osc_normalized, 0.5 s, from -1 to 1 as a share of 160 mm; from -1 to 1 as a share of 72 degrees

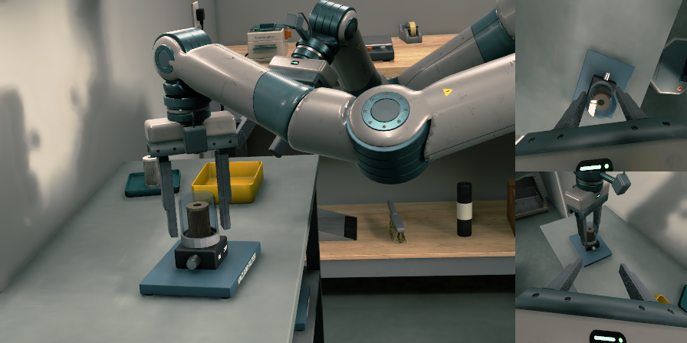R 647 -100 161, 57 46 -68, 62 -78 -1, 90. L 747 49 81, 0 0 -100, -98 -21 0, 69. Camera 674 1282 520, -2 -96 -28, -100 4 -7

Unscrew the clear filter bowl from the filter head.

[-0.001, 0.003, 0.001, 0.000, 0.000, 0.000, -0.41, -0.002, 0.002, -0.003, -0.002, 0.001, -0.813, -0.08]
